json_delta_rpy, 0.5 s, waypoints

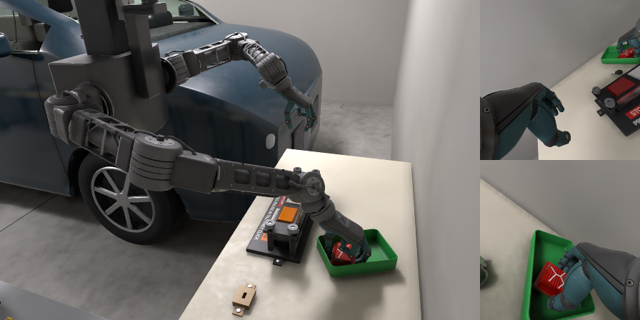R 731 -140 878, 1 0 -100, 100 0 1, 53, tips 15 9 124, 24 77 125, 7 77 125, -10 43 56. L 513 252 1062, 0 0 -100, -100 0 0, 40, tips 15 -19 124, 23 -74 126, 6 -75 125, -10 -40 66. Base. Camera 770 -866 1517, -36 82 -45, 93 37 -6

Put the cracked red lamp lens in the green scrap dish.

{"right": {"position": {"x": -0.9, "y": -0.4, "z": 4.4}, "rotation": {"roll": 0.0, "pitch": 0.0, "yaw": -0.3}, "grip": 0.68, "thumb": {"thumb_x": 0.1, "thumb_y": -3.6, "thumb_z": -0.1}, "index": {"index_x": 0.1, "index_y": 7.9, "index_z": 0.0}, "middle": {"middle_x": 0.0, "middle_y": 9.5, "middle_z": 0.0}, "ring": {"ring_x": 0.0, "ring_y": -1.1, "ring_z": 5.2}}, "left": {"position": {"x": -0.2, "y": 0.3, "z": -0.2}, "thumb": {"thumb_x": 0.1, "thumb_y": -0.1, "thumb_z": 0.0}, "middle": {"middle_x": 0.0, "middle_y": 0.1, "middle_z": 0.0}, "ring": {"ring_x": 0.0, "ring_y": 0.0, "ring_z": 0.1}}}
